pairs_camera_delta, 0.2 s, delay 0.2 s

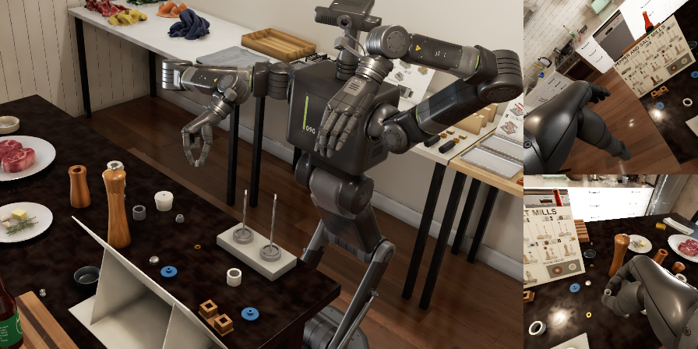R -176 -40 1572, 0 100 4, -99 1 -14, 1, tips 15 36 124, 16 58 125, 7 45 63, -10 43 56, -22 42 50. L 161 -75 1229, -6 85 52, 69 -34 64, 96, tips 15 12 123, 21 -106 124, 4 -106 125, -13 -107 122, -28 -104 102. Base. Camera 1056, 7 -85 -52

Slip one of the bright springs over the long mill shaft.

R: position x=+96 y=+26 z=-39 rotation rx=+0.3 ry=-4.4 rz=-3.1 grip=-1 thumb thumb_x=+1 thumb_y=+10 thumb_z=-3 index index_x=+2 index_y=-10 index_z=-3 middle middle_x=+0 middle_y=+0 middle_z=+1 ring ring_x=+0 ring_y=+0 ring_z=+0 little little_x=+0 little_y=+0 little_z=+0 | L: position x=+0 y=+1 z=+0 | base forward=+0 left=+0 turn_left=+0.0
